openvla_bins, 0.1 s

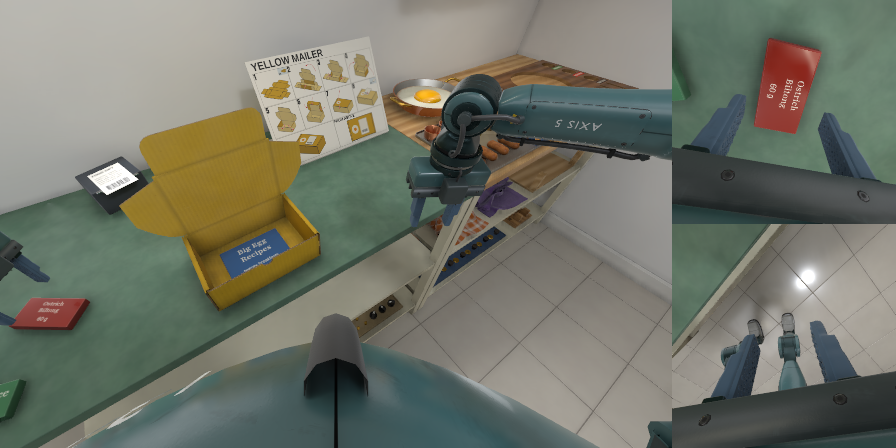R 174 -10 507, 1 67 74, 100 -3 2, 50. L -550 128 486, 1 67 74, 2 -74 67, 71. Base. Head 0 48. Camera 522, 0 -67 -74

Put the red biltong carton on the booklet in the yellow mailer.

128 128 128 128 128 128 115 127 135 135 128 128 128 164 128 128 128 128 128
